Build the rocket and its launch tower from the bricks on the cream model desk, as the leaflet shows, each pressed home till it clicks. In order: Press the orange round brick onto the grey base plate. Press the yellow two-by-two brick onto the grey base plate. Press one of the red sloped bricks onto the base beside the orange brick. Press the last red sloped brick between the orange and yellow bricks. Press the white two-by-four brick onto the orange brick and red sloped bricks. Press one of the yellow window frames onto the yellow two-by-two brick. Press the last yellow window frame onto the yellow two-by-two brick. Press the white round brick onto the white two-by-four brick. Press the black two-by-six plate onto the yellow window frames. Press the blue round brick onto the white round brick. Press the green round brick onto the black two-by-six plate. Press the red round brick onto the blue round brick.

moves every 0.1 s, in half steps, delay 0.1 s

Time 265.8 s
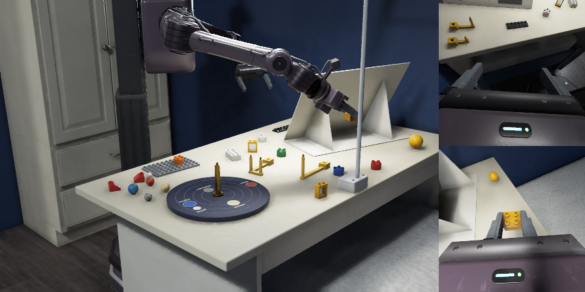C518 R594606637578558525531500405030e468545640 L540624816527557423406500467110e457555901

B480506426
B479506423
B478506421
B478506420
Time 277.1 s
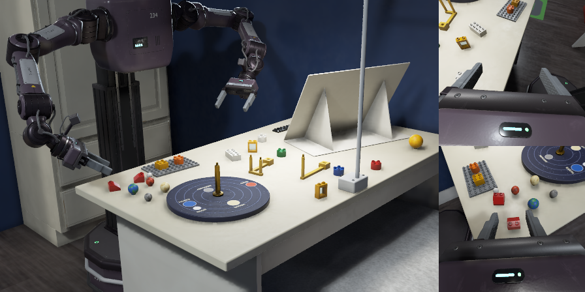C518 R418635614578557525530500405051e350556671 L508624739456557431416500554110e524555857

hold
hold
hold
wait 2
R502498504
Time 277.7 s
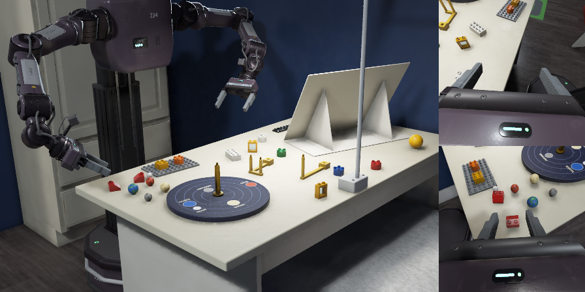C518 R418635614578557525530500405051e351556670 L508624739456557431416500554110e524555857

hold
R501498503
hold
hold
R515512510500498500500
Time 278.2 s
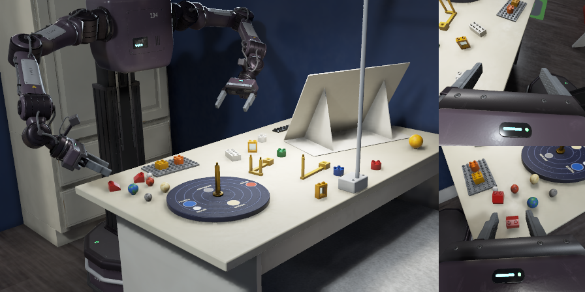C518 R419635614578557525530500405051e351556670 L508624739456557431416500554110e524555857

R531528515500496500500
R526538512
R512540508
R501534506
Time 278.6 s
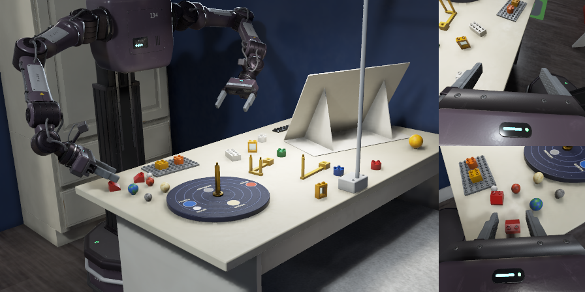C518 R424643616577557526532500405051e355561669 L508624739456557431416500554110e524555857

R500524504
R499510502
hold
hold
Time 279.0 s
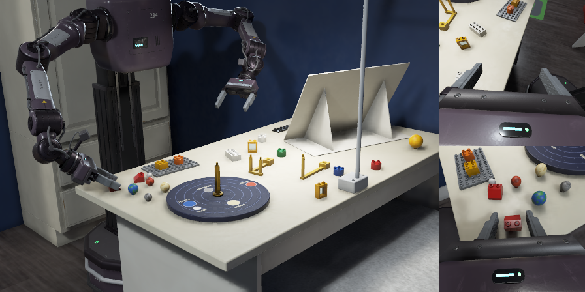C518 R424646616578557526532500405051e357563669 L508624739456557431416500554110e524555857

R499498502
hold
R499498502500498500460
R501498503500498500460
R501498503500500500460
hold
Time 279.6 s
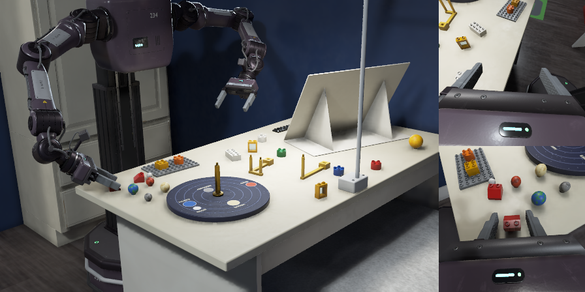C518 R424646616577557527533500405051e358563669 L508624739456557431416500554110e524555857

R498498503500500500463
hold
hold
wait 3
R501482503
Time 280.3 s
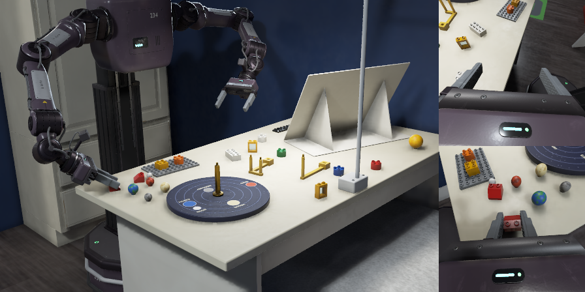C518 R423646616577557527533500405030e358563669 L508624739456557431416500554110e524555857

R502466504
R510454514500498500500
R524448529500494500500
R540450549500492500500
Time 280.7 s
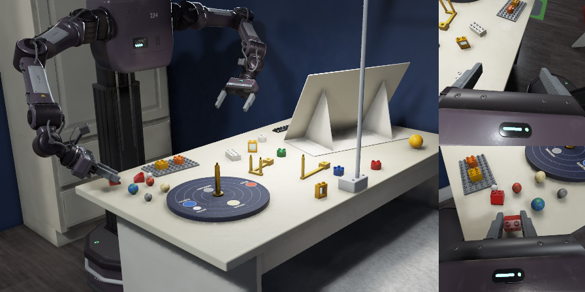C518 R425640617577557527533500406030e354559669 L508624739456557431416500554110e524555857

R555458563500488500500
R562466570498486499500
R563476573500486500500
R564484574500486500500
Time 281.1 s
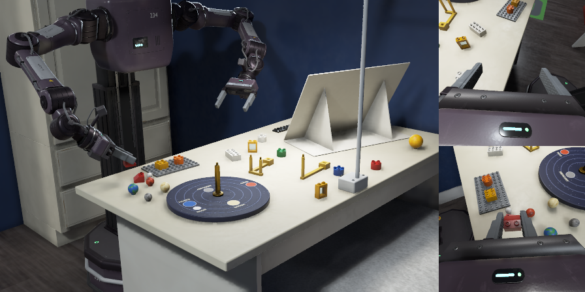C518 R436631630575558533541500409030e349555671 L508624740456557431416500554110e524555857

R564490574500486500500e514498492
R564496574501486498500
R563502573501486498500
R561512572500486500500
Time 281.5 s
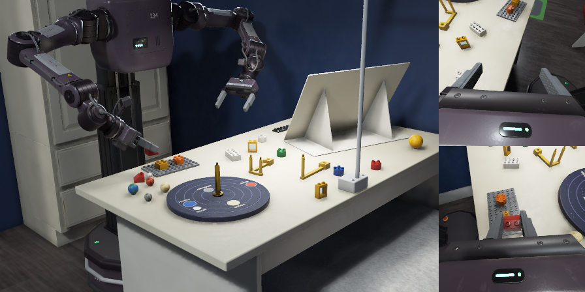C518 R452629648570557542551500414030e352555669 L508624740456557431416500554110e524555858

R559518568498488499500
R547524556500490500500
R533528542500492500500
R518518521
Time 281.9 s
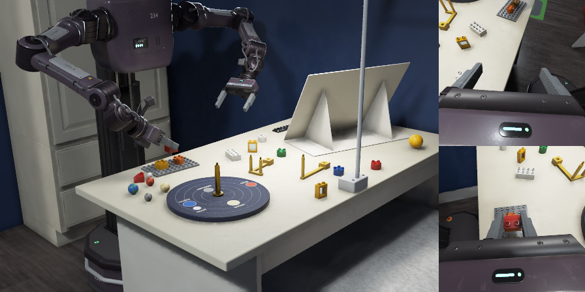C518 R463633660566557548558500419030e358558668 L508624740456557431416500554110e524555858

hold
hold
hold
hold
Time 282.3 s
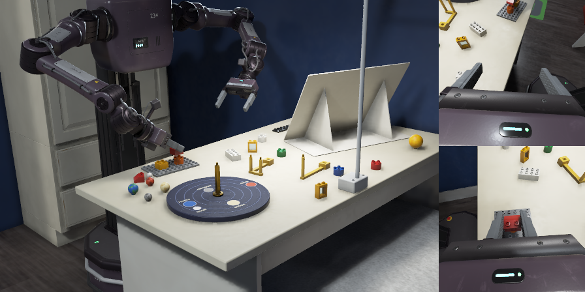C518 R465636663566557549560500420030e360560667 L508624740456557431416500554110e524555858

hold
R497498501
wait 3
R516500515
R532500528
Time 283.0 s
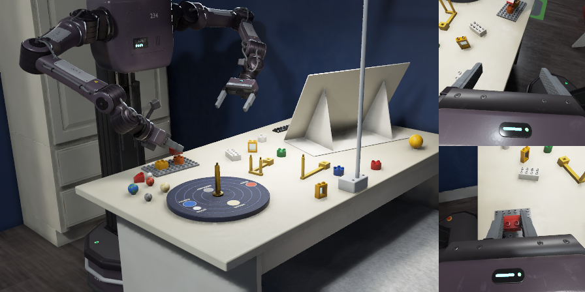C518 R465636663566557549560500420030e360560667 L508624740456557431416500554110e524555858

R534502529
R527504524
R517506518
R510508511
